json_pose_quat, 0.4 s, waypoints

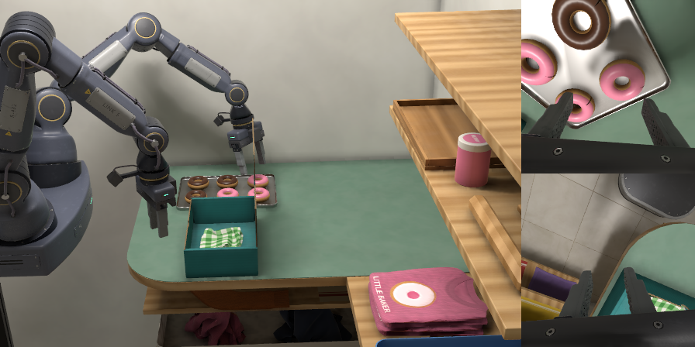R 387 -199 183, 0 0 -100, -50 87 0, 35. L 601 335 77, 18 -16 -97, 63 78 -1, 78. Base. Camera 605 -1617 1000, 1 90 -44, 100 -2 -2
{"right": {"position": [0.387, -0.199, 0.183], "rotation": [0.000, 0.259, -0.966, -0.001], "gripper": 0.035}, "left": {"position": [0.601, 0.335, 0.077], "rotation": [0.114, 0.331, 0.936, -0.044], "gripper": 0.078}, "base": [0.000, 0.000, 0.000]}

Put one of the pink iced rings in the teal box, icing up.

{"left": {"position": [0.615, 0.349, 0.070], "rotation": [0.116, 0.330, 0.936, -0.042]}}
